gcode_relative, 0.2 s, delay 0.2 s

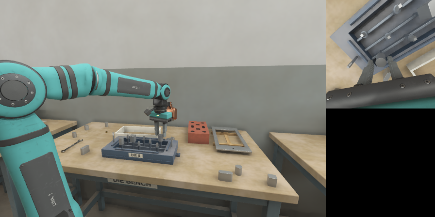R 495 -167 97, 1 0 -100, 30 95 0, 35. Camera -264 -402 408, 94 27 -21, 28 -96 -1

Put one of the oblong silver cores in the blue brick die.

G91 G1 X35.5 Y-10.9 Z-4.1 A0.0 B0.2 C-13.0 S38.2
